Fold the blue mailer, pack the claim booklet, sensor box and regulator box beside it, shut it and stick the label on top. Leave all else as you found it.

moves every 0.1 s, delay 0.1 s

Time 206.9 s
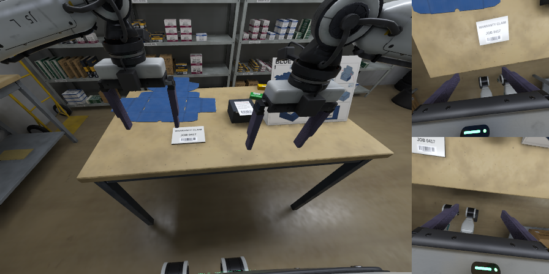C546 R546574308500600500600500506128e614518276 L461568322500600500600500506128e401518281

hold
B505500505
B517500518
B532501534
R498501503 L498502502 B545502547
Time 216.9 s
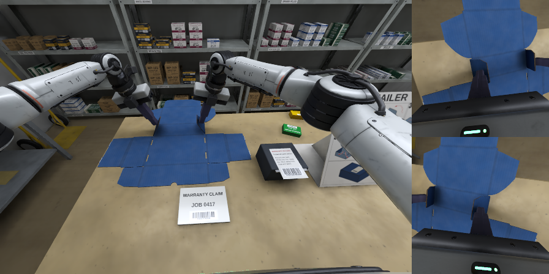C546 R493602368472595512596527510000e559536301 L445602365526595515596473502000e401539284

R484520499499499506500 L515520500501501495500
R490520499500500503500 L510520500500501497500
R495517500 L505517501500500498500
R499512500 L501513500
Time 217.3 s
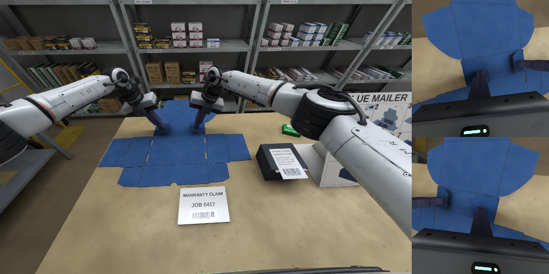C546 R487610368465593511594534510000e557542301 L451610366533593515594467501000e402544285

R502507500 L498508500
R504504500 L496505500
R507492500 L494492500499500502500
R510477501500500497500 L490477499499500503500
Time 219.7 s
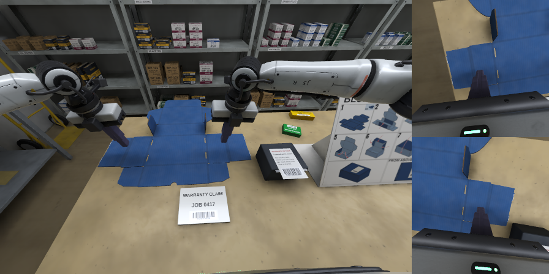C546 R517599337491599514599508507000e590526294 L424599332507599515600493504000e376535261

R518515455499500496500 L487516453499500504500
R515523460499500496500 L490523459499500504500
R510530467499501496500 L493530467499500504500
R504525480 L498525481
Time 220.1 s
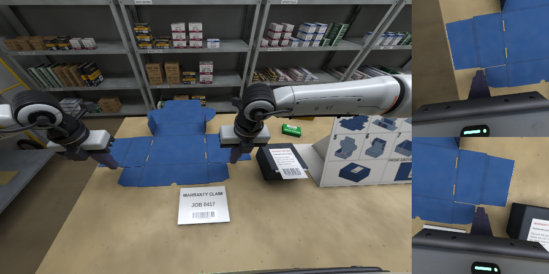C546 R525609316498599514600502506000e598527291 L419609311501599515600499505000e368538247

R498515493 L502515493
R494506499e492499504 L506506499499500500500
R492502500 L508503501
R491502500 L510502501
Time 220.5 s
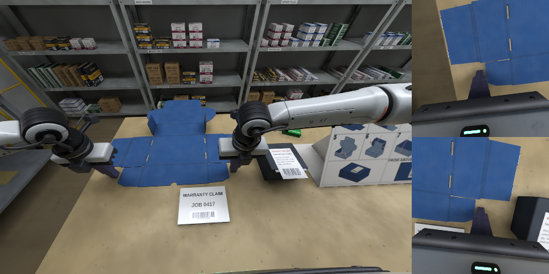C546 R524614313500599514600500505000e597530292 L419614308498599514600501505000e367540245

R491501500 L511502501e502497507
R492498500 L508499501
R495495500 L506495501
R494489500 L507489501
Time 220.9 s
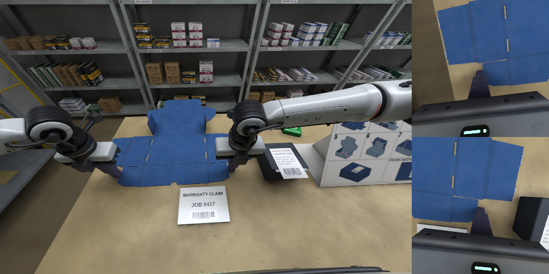C546 R523613313501599513600499505000e595529293 L421613307497599514600502506000e368538247

R493484500 L508485500
R491482500500499503500 L509483500500501496500
R488482500500499505500 L512482501500501494500
R484481500500499508500 L516482501501501493500
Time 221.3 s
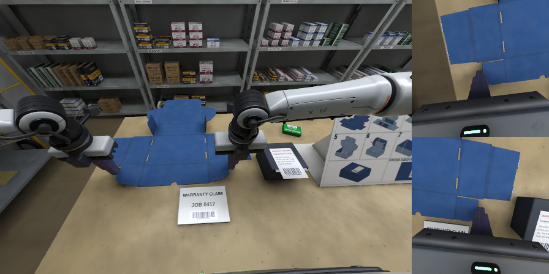C546 R522607313500599514600500505000e595526292 L422607308499599514600500505000e368537247

R479482499500499509500 L521483502501501492500
R472486499500499509500 L527486502500502491500
R467491499499498509500 L533491502500502491500
R467497499499498509500 L534498503500501491500
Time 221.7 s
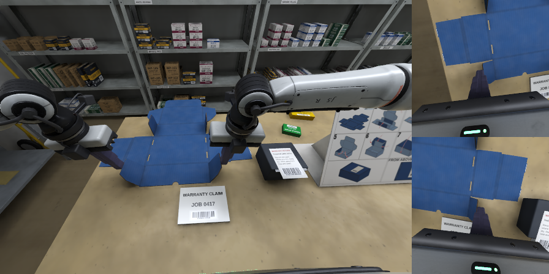C546 R513599312489598514599510507000e595525292 L430599308509598514599490504000e368535248

R468499499500499510500 L534501502501501490500
R469504498500499510500e491507505 L531505501501501490500
R471509498500499509500e492510505 L529509502500502490500
R474514499500499509500e494513504 L526513502500502491500
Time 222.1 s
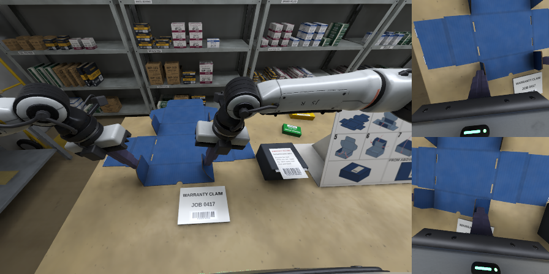C546 R499600312476596512597523508000e591527295 L444600309523596515597477502000e370537251

R478516499499499508500 L522517501501501492500
R484519499499499506500 L516520500501501495500
R489520500500499504500 L510521500500500497500
R495518500 L505518501500500498500
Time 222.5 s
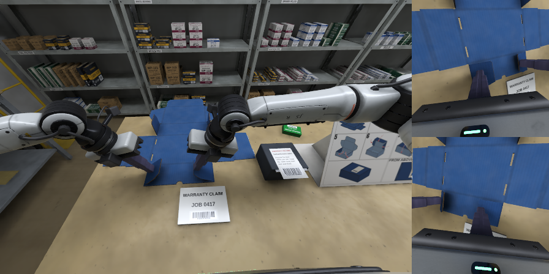C546 R491608311466593511594533509000e588533296 L453608309532594515595468500000e371540254

R499513500 L501513501
R502509500 L498507500
R503507500 L496503500
R506495500499500498500 L493491500499500502500e498492498
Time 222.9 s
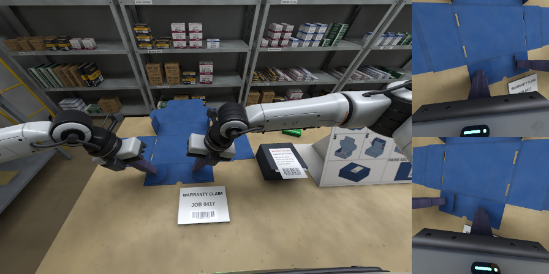C546 R490610312464593512593535510000e588536297 L454611310534593515594466500000e371542254

R510480500500501497500 L490477500499499503500
R514469501501501496500 L487467499500499503500
R518468501500500495500 L482468498500500504500
R522472501500500494500 L478472499500500506500
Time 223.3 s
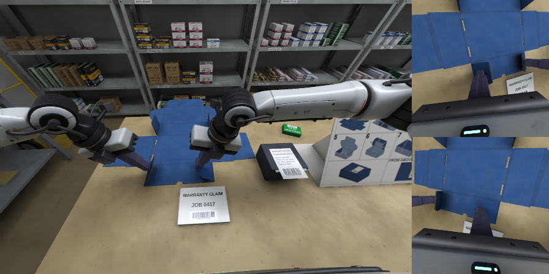C546 R495601311469594512595530509000e590531295 L449601309530594515595469501000e370539252

R524476501500501494500 L476476500499499507500
R523479501500501492500 L477479499499499508500
R521482501500501491500 L479482499499499508500
R513489501500501494500 L486489500500499506500
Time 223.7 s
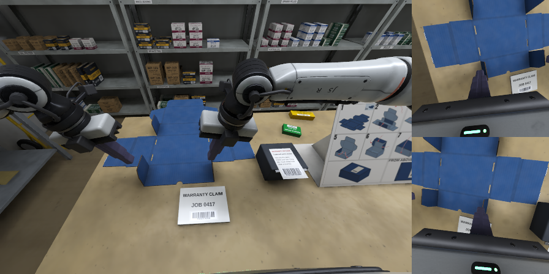C546 R505591312479597512598520508000e593524293 L439591308520597515598479502000e369535249

hold
L500500500
hold
hold
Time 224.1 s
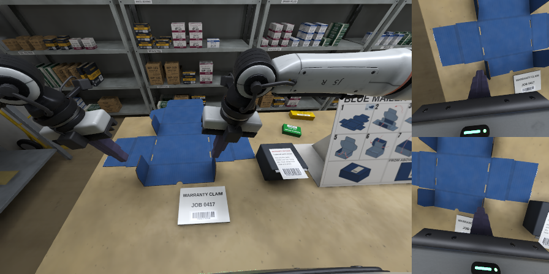C546 R507589312482598513598517507000e593522292 L437589308516597515599483503000e369533249

hold
R488498508495513502540 L505501492499500501500
R476497517490527505540e479499509 L510501485
R472496520487532506540e474499510 L511501482499500501500
R472495520487532506540 L511500482499499502500
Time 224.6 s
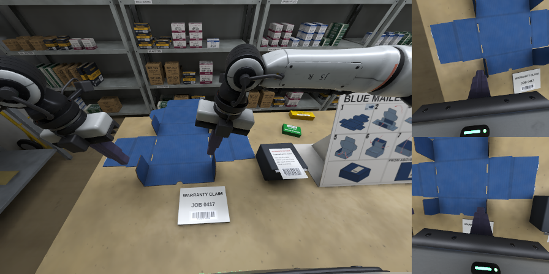C546 R503589314481598510598519493000e588522294 L438590306516598514599484503000e369533250

R471495520488532507540 L512501482499499502500
R471497520488532507540 L512504482498500502500
R472499520488531506540 L510508483498500502500e502498505
R473501520488531506522 L508512486498500502500e502498505
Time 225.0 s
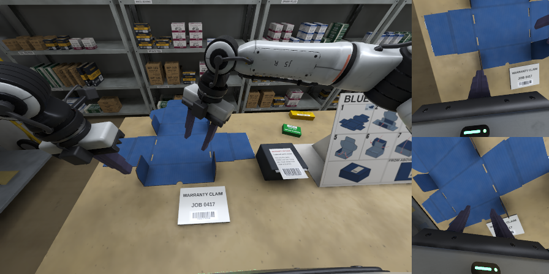C546 R490587324474597500577521439071e578523298 L444590297512598513599487504000e371532252

R473507519488532507500 L505516491
R474514519488532507500 L503520495499500502500
R476523518488532506500 L501522497498499502500
R478531517489530506500 L500522499
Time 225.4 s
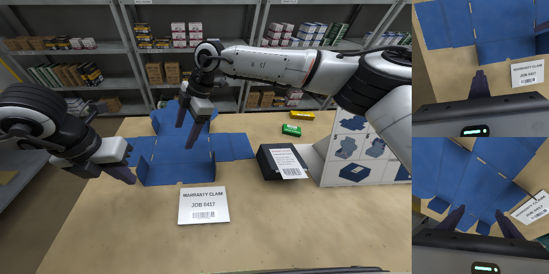C546 R478590333464593496538511408093e568527300 L446597293509599511599490504000e372533254

R485545511493520504500 L499521500499500501500
R493554505497509502500 L499520500499500502500
R498545502499503501500 L500512500
R500528501 L500504500
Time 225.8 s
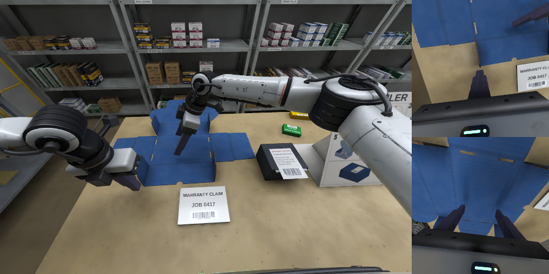C546 R471608337458591497507500400093e563538301 L446606293507599509600493505000e373537256

R500514499501500500500
hold
hold
hold
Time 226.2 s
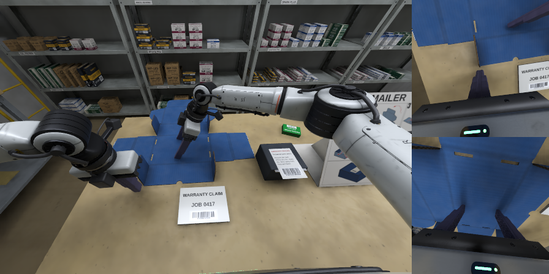C546 R471612339457590498506500400092e563541302 L446608293506599509600493505000e373537257

L499500506
L499499512
L499496511
L500493508
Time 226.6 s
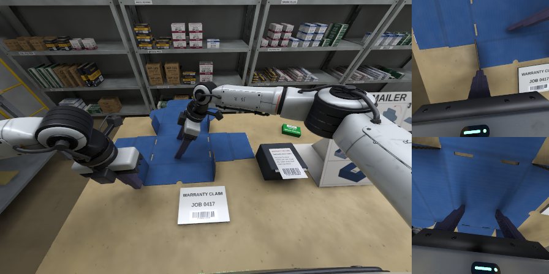C546 R471612339457590498506500400092e563541302 L446607296506599509600493505000e373537258

L499489509
L499487512
L499486515
L498485518
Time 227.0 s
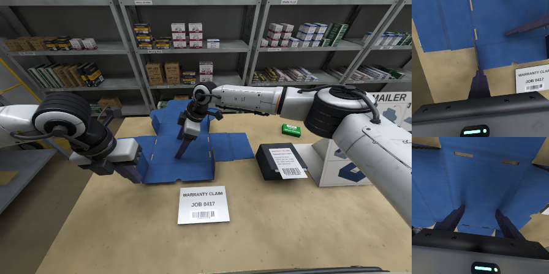C546 R471612339457590498505500400092e563541302 L446602298506599508600493505000e374535259

L498485521
L498486524e504491506
L497489527
L497492529
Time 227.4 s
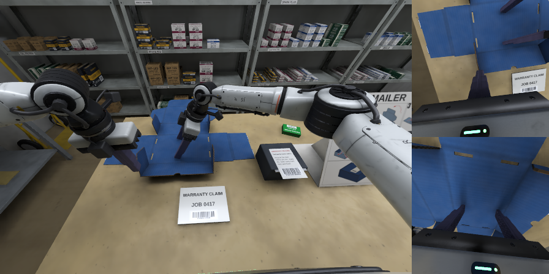C546 R471612339457590498505500400092e563541302 L445596304507599508600493505000e376533262

L497496531
L497500531
L497505529
L497509526
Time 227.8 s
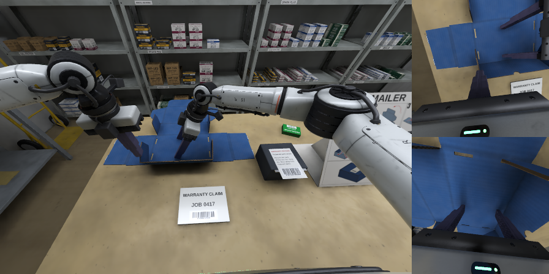C546 R471612339457590498505500400092e563541302 L445592317507599509600493505000e379531266

L497513523
L498512522
L499494521501500501500
L499477523503500501500
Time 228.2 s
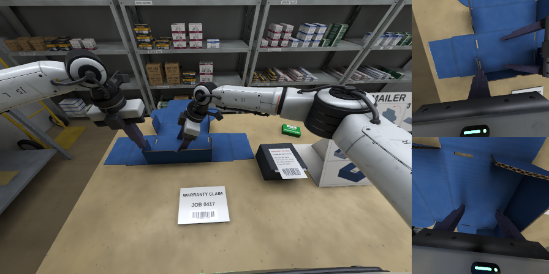C546 R471612339457590498505500400092e563541302 L444594326507599509600493505000e383532271

L499475536505500500500
L497488548505500500500e518491515
Re498501500 L496499553504500500500
L496501554504500501500
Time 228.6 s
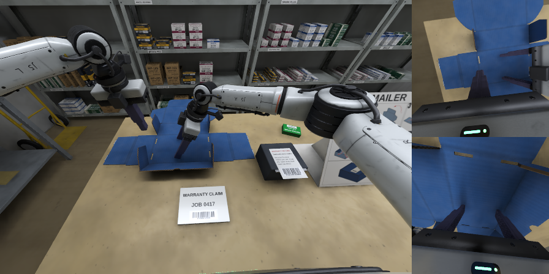C546 R471612339457590498505500400092e563541302 L444586340506599514600493505000e389528276

L495503555505499501500
L495504555505499501500
L495503554505500500500
L495505552504500500500
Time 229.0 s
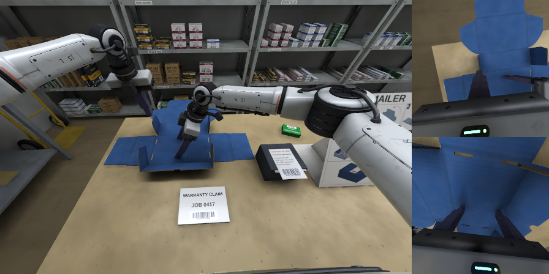C546 R471613339457590498505500400092e563541302 L442586366506598520600493505000e402529285

L496518544504500501500
L497533534
L497545521
L499549510502500500500
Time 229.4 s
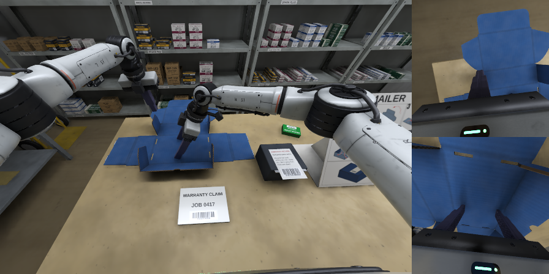C546 R471613339457590498505500400092e563541302 L440596382506597523600493505000e420533292

L499535504
L499514502
hold
hold
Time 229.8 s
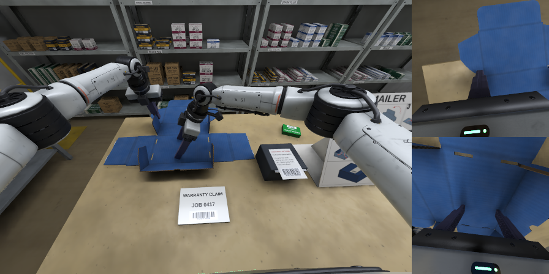C546 R471613339457590498505500400092e563541302 L441607383506597525600493504000e422540293

L499502501
hold
L499503501
L499503502
hold
L500502501
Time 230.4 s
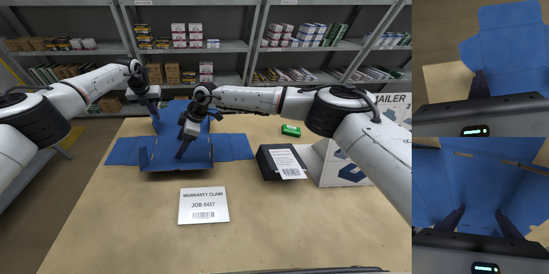C546 R471613339457590498505500400092e563541302 L440607383505597525600493504000e422540293

hold
hold
L502501499500501500500
L503500497500502500500
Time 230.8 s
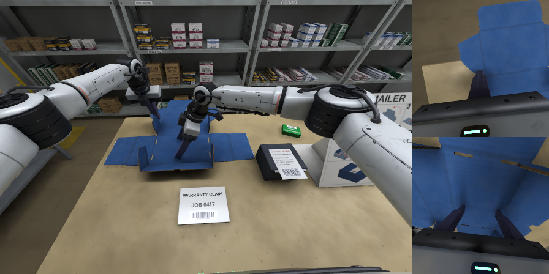C546 R471613339457590498505500400092e563541302 L440607383506597525600493504000e422540293

L502496495
L501493493
L500491491499500500500
L500489489
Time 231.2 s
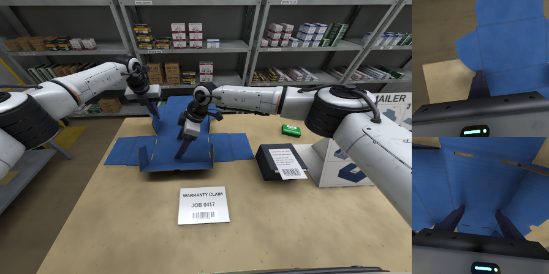C546 R471613339457590498505500400092e563541302 L441605381506597525600494503000e417539292

L501487487
L501486485498500499500
L501487482
L501489479496500500500
